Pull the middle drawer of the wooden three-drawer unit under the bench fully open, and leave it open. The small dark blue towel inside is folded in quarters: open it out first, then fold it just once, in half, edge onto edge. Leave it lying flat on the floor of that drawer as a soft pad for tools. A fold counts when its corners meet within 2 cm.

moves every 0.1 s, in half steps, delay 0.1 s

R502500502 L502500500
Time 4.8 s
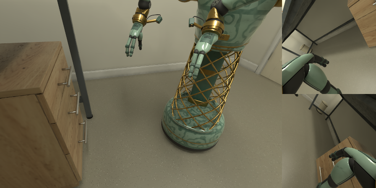C536 R497555411500600500453500412081t513490603i518589604m503590605e505462413 L549551360500600500547500588081t513510603i518411604m503411605e596482345

R502502502 L502502500
R502510500e500512498 L502512502e500514500
R502522500e502524498 L502524502e500526500
R502534500e502534500 L502532500e500534500
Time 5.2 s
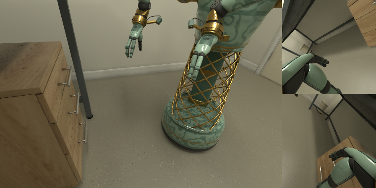C536 R497557411500600500453500411081t513490603i518589604m503590605e505463413 L550553360500600500547500588081t513510603i518411604m503411605e596484345

R502542500e498544500 L502540500e498542500
R502550502e492552499 L502550502e496548501
R502548502e492550501 L502550502e496548501
R502542502e498542500 L502542502e498542500
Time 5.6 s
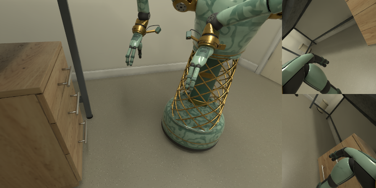C536 R498567411500600500453500412081t513490603i518589604m503590605e504473413 L550563360500600500547500588081t513510603i518411604m503411605e596493345

R502538500e502540498 L502538500e500540500
R502538500e502540498 L502540500e500542500
R502540500e500542500 L502542500e498542500
R500540502e498542500 L502542502e498542500
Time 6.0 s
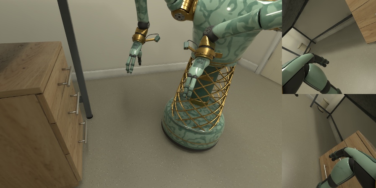C536 R498576411500600500453500411081t513490603i518589604m503590605e504482413 L550572360500600500547500588081t513510603i518411604m503411605e596502345

R500538502e500540498 L502536502e500540500
R502538502e500540498 L502536502e500540500
R502536500e502538500 L502536500e500538500
R502538500e500540500 L502540500e500540500
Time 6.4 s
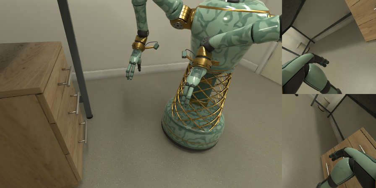C536 R498585411500600500453500412081t513490603i518589604m503590605e504491413 L550581360500600500547500588081t513510603i518411604m503411605e596511345

R502538502e500540498 L502538500e500540500
R502538502e500540498 L500538502e500540500
R502538500e500540500 L500538502e498540500
R502538500e500538500 L502538500e500540500
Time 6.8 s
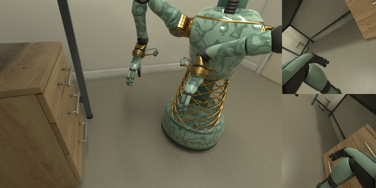C536 R498594411500600500453500411081t513490603i518589604m503590605e504500413 L549589360500600500547500588081t513510603i518411604m503411605e596519345

R500534500e502536500 L502536500e500538500
R500526500e508530497 L502528500e502534500
R502516502e508520497 L502518502e502524500
R502506502e504510499
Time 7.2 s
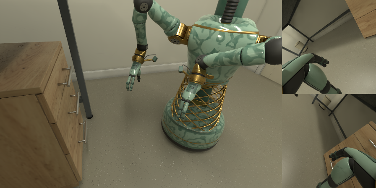C536 R497601411500600500453500411081t513490603i518589604m503590605e505508413 L550596360500600500547500588081t513510603i518411604m503411605e596528345

hold
hold
hold
R498502498498502500500t500501500i500499500m500499500 L501502496
R477502493492508501500t500509501i500491501m500491500 L510500472
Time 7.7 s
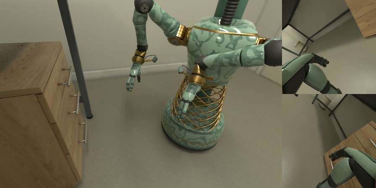C536 R498601411500600500453500411081t513490603i518589604m503590605e505508413 L550597360500600500547500588081t513510603i518411604m503411605e596529345

R454500486484514504500t500511501i500487501m500488500 L518500445
R437500481480520505500t500514501i500487501m500488500 L524500426
R426500478477522505500t500512500i500488500m500488500 L527500417
R424500476475524506500t500512500i500489500m500488500 L529500417
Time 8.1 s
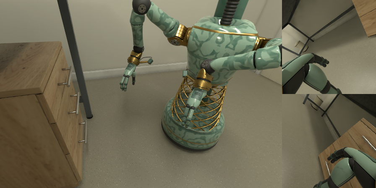C536 R488602408498599490445490417064t513501605i518576606m503578605e503510417 L553597349500600500547500588081t513510603i518411604m503411605e604527340

R424500476475524506500t500505500i500498500m500498500 L525500422
R422502477477524505500t501520497i500489498m500493499 L522500430
R422502477477526507500t500502500i500497500m500499500 L520500441
R424500476475526508500t501518497i500486498m500491499 L517500451
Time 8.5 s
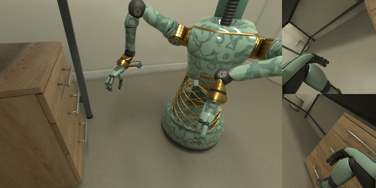C536 R470602402491596472432474432042t513514604i518567605m503570605e498515423 L558597332500600501547499588081t513510603i518411604m503411605e616527335

R424500476475524506500t500494501i500503501m500499501 L514500460
R424502476477524505500i500504500m500499500 L509500479
R428502478477524505500m500502500
R432500479479522507500i500503500
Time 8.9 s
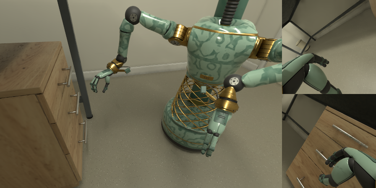C536 R453602396481589458422460451034t513518604i518563605m503565605e494522427 L561597323500600500547500588081t513510603i518411604m503411605e621527334

R439500480481520507500
R451500485482516505500
R462500487486514504500 L502500500
R479500493492508501500
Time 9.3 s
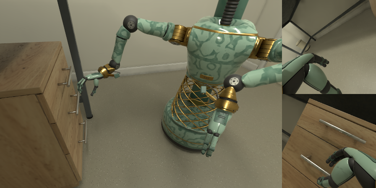C536 R439602391471581448418452470040t513513605i518566605m503566605e492531429 L561597323500600500547500588081t513510603i518411604m503411605e621527334

R494498499
hold
hold
hold
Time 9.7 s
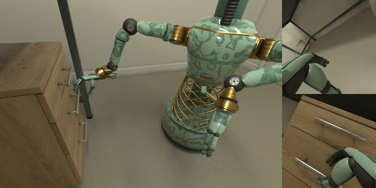C536 R436602390469579446417450475040t513513605i518566605m503566605e492533429 L561597323500600500547500588081t513510603i518411604m503411605e621526334

hold
R504498501
hold
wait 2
R490514499
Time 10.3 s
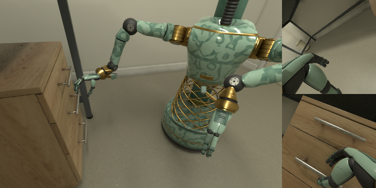C536 R436602390469579446417450475040t513513605i518566605m503566605e492533429 L561597323500600500547500588081t513510603i518411604m503411605e621526334

R479530497500500502500
R475534497
R478530499
R482524499
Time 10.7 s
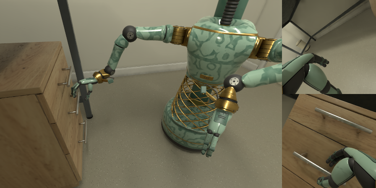C536 R431609390469579446417450474040t513513605i518566605m503566605e491540427 L561597323500600500547500588081t513510603i518411604m503411605e621526334

R488518498
R494510499
hold
hold
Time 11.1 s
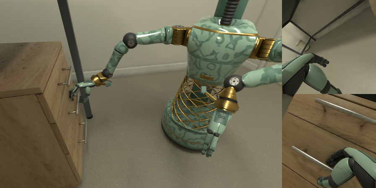C536 R428612389469578446417450474040t513513605i518566605m504565605e492547425 L561597323500600500547500588081t513510603i518411604m503411605e621526334

Rt500505500i500496500m500496500
Rt500506500i500495500
Rt500506500i500495500m500496500
Rt500505500i500495500m500496500
Rt500505500i500495500m500496500
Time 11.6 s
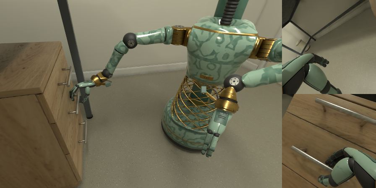C536 R428612389469578446417450475031t513518605i518561605m504562605e492548425 L561597323500600500547500588081t513510603i518411604m503411605e621526334

Rt500505500i500495500m500496500
Rt499505500i500495500m500496500
Rt499505500i500495500m500496500
Rt500505500i500495500m500496500
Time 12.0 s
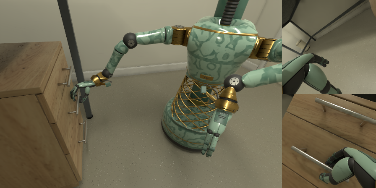C536 R428612389469579446417450474020t513524605i518555605m504557605e492547425 L561597323500600500547500588081t513510603i518411604m503411605e621526334

Rt500505500i500495500m500496500
Rt500505500i500494500m500496500
Rt500505500i500499500m500496501
Rt500506499m500496500
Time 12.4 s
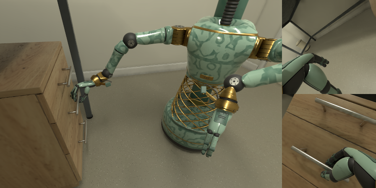C536 R428612389469578446417450475009t513530605i518551606m504552605e492547425 L561597323500600500547500588081t513510603i518411604m503411605e621526334

Rt500506500i500500499m500495500
Rm500494500
Rt500499500m500495500
Rt500502499i500498500m500499500
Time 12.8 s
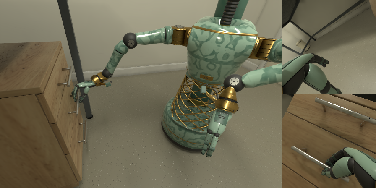C536 R428612389469579447417450474003t513534605i518551606m504547605e492548425 L561597323500600500547500588081t513510603i518411604m503411605e621526334

Rt502519492i499488496m500496497
Rt505534481i499478490m500491494
Rt507541471i498472484m501488492
Rt506538473
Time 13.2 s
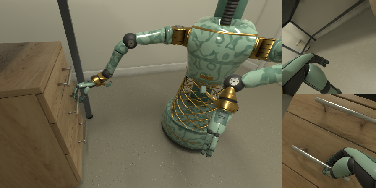C536 R428613389469579447417450474000t513538604i517549605m503542604e492548425 L561597323500600500547500588081t513510603i518411604m503411605e621526334

R510488503m501493496
R523486507t506535475m501495497
R542486512
R565484519t505534474i498474485m499492495
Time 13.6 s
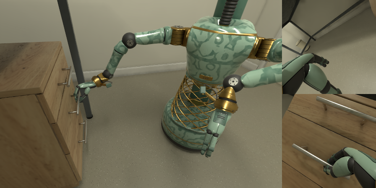C536 R429614390469579447417450475000t514542602i518549605m505540602e492546426 L560597323501600500547500588081t513510603i518411604m503411605e621526334

R586484524
R597484529 L502500502
R603484530
R605486531 L502500502
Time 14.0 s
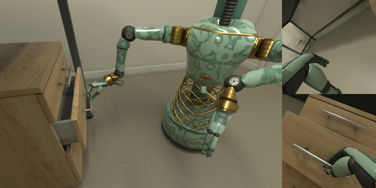C536 R443614394469579447417450475000t514542602i518549605m504540602e491539430 L561597323500600500547500588081t513510603i518411604m503411605e622526334

R605486531
R607486531 L504500499
R607486531
R607486531
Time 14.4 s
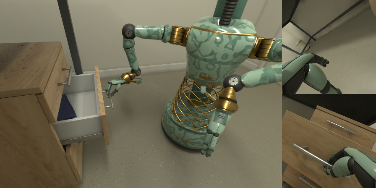C536 R469614402469579447417450475000t513542603i518549605m504539602e491539435 L561597323500600500547500588081t513510603i518411604m503411605e622526334

R605488531e505540538
R603486530e509548537
R591486525e509552509
R572488520e510546501
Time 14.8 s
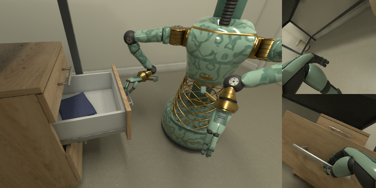C536 R491614409469579447417450475000t513541603i518548605m504539601e492549442 L561597323500600500547500588081t513510603i518411604m503411605e622526334

R559488516e514534526
R552488513e517524548
R550486513e522520555
R550486513e526520555
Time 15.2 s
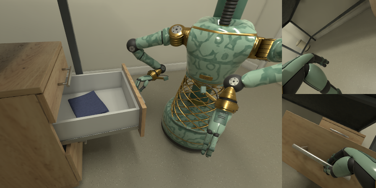C536 R504614413469579447417450475000t513541603i518548604m504539601e496560446 L561597323500600500547500588081t513510603i518411604m503411605e622526334

R550486513e527520551
R550486513e531520546
R552486513e533520544
R563486517e541524545
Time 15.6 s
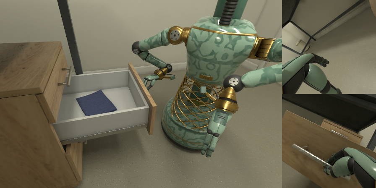C536 R514614416468579448417450475000t513541603i518548604m504539601e502566456 L561597323500600500547500588081t513510603i518411604m503411605e622527334

R572486520e551528545
R569486518e552524541
R563486517e547518534
R553486515e538512525
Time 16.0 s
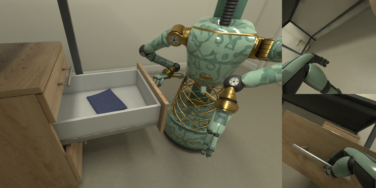C536 R527614420468579448417450475000t513541603i518548604m504539601e513573465 L561597323500600500547500588081t513510603i518411604m503411605e621527334

R544486512e531508518
R533486507e522504513
R527486506e516500510
hold
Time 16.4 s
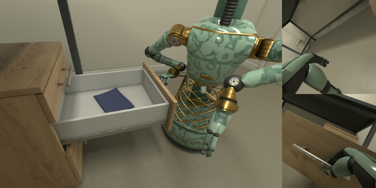C536 R536614422468579448417450475000t513541603i518548604m504539601e521576469 L561597323500600500547500588081t513510603i518411604m503411605e621527334

R510486501
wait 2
R510486501
R512488500
R514488502498498500500e505494509
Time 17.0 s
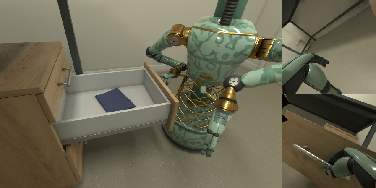C536 R537614423468579448417450475000t513541603i518548604m504539601e522576470 L561597323500600500547500588081t513510603i518411604m503411605e621527334

R514490502e510494513
R502498500500500500500e495500497
hold
hold
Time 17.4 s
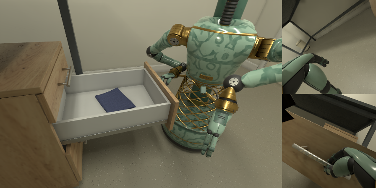C536 R537614423468579448417450476000t513542602i518548604m504539601e523576470 L561597323500600500547500588081t513510603i518411604m503411605e621527334

hold
hold
hold
R506496501t505527483i498481491m500495498
R508496501t501510495i499493497m500498499
